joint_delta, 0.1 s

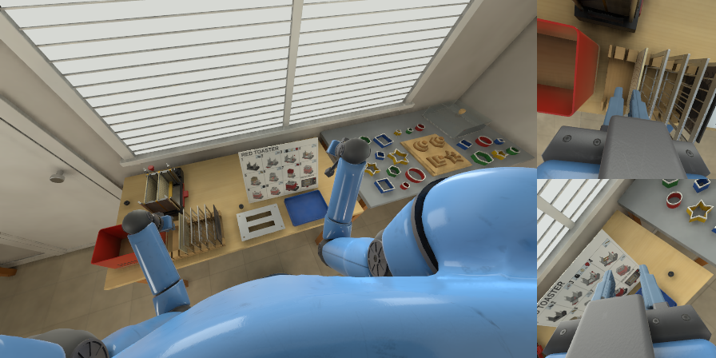R joints 26 9 132 0 -97 16, 510 -421 371, 62 -29 -73, -59 -78 -19, 40. L joints 17 -2 113 4 -97 -15, 460 314 169, 27 1 -96, 1 -100 -1, 14. Torso joints 800. Base. Camera 98 -20 914, 54 -15 -83, -27 -96 0

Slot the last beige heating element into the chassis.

R499500499499501500500 L483458534497504518500 B500500500
